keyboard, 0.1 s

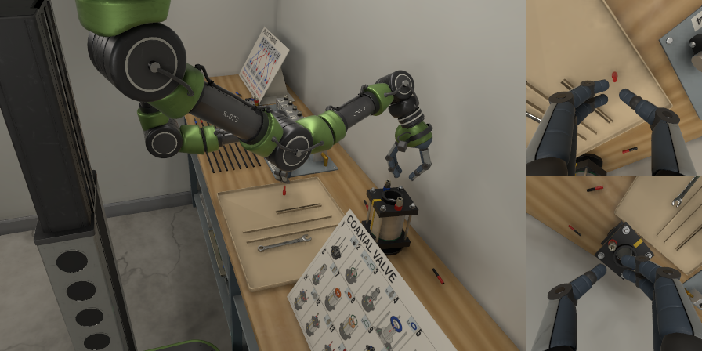R 383 644 993, 0 100 0, -85 0 53, 21, tips 0 -20 145, 12 18 146, -12 19 147. L 85 839 1265, 0 100 0, 48 0 88, 14, tips 0 16 144, 12 -16 145, -12 -16 145. Base. Camera 1780, 0 55 83, 100 -1 0

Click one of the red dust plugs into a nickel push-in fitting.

L> f4 z6
